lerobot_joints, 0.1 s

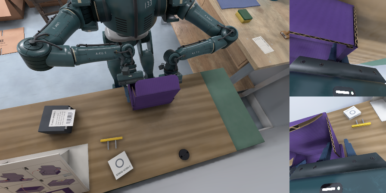R joints 102 30 -107 131 39 -89 -72, 463 -79 891, 80 -1 -59, -2 -100 0, 40. L joints 81 43 -94 127 45 -83 -93, 449 125 803, 55 -1 -83, 2 100 0, 9. Torso joints 264. Base. Camera 684 -130 1463, -35 17 -92, 25 97 8
{"right_j1.pos": 102.0, "right_j2.pos": 29.5, "right_j3.pos": -106.9, "right_j4.pos": 130.6, "right_j5.pos": 38.7, "right_j6.pos": -89.3, "right_j7.pos": -71.5, "right_grip.pos": 37, "left_j1.pos": 81.0, "left_j2.pos": 42.6, "left_j3.pos": -93.8, "left_j4.pos": 126.9, "left_j5.pos": 45.1, "left_j6.pos": -83.1, "left_j7.pos": -93.3, "left_grip.pos": 8, "t1.pos": 263.8, "forward.pos": 0.0, "left.pos": 0.0, "turn_left.pos": 0.0}

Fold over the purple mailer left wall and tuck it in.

{"right_j1.pos": 101.7, "right_j2.pos": 29.8, "right_j3.pos": -106.9, "right_j4.pos": 126.2, "right_j5.pos": 38.6, "right_j6.pos": -85.6, "right_j7.pos": -74.5, "right_grip.pos": 37, "left_j1.pos": 79.7, "left_j2.pos": 42.7, "left_j3.pos": -95.1, "left_j4.pos": 126.3, "left_j5.pos": 42.0, "left_j6.pos": -81.8, "left_j7.pos": -92.8, "left_grip.pos": 0, "t1.pos": 262.9, "forward.pos": 0.0, "left.pos": -0.1, "turn_left.pos": 0.0}
